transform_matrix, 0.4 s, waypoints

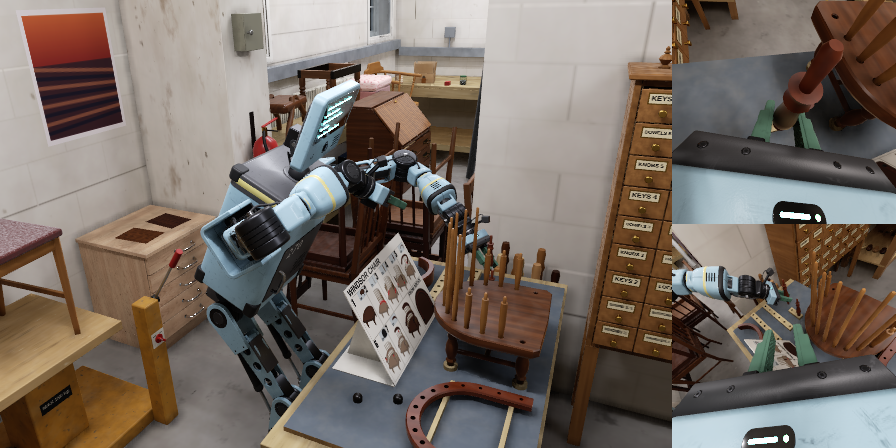R 446 -29 1218, 50 69 -53, 81 -59 0, 26. L 676 269 921, 69 -34 -64, -44 -90 0, 26. Base. Camera 890 -1379 1755, -40 83 -39, 91 42 -2
right matrix: 0.316 0.807 0.499 0.446 0.426 -0.591 0.685 -0.029 0.848 -0.004 -0.531 1.218; gripper: 0.026
left matrix: 0.577 -0.441 0.687 0.676 -0.282 -0.897 -0.339 0.269 0.766 0.002 -0.642 0.921; gripper: 0.026
base: 0.000 0.000 0.000

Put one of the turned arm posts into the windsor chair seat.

right matrix: 0.317 0.806 0.499 0.446 0.427 -0.591 0.684 -0.029 0.847 -0.004 -0.532 1.218
left matrix: 0.544 -0.528 0.652 0.595 -0.340 -0.849 -0.404 0.234 0.767 -0.001 -0.642 1.034; gripper: 0.000
